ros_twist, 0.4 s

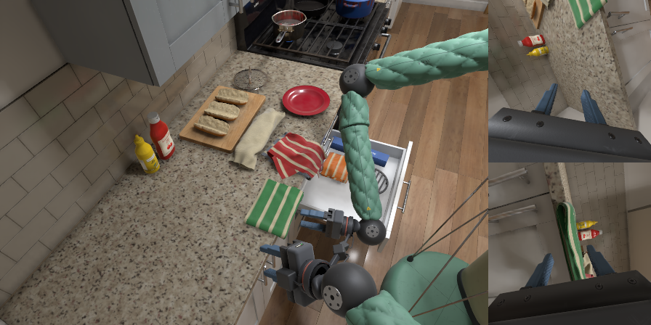R 712 -20 427, 97 -23 -6, 6 -1 100, 64. L 819 241 693, 66 -46 -59, -16 69 -71, 46. Base. Camera 796 518 1366, 11 -64 -76, -99 -7 -8

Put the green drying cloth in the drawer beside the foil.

right_twist: {linear: {x: 0.056, y: -0.013, z: 0.010}, angular: {x: 0.00, y: 0.00, z: 0.00}}
right_gripper: {position: 0.064}
left_twist: {linear: {x: 0.011, y: 0.004, z: 0.007}, angular: {x: -0.16, y: 0.19, z: 0.19}}
left_gripper: {position: 0.046}
cmd_vel: {linear: {x: 0.000, y: 0.000}, angular: {z: 0.000}}
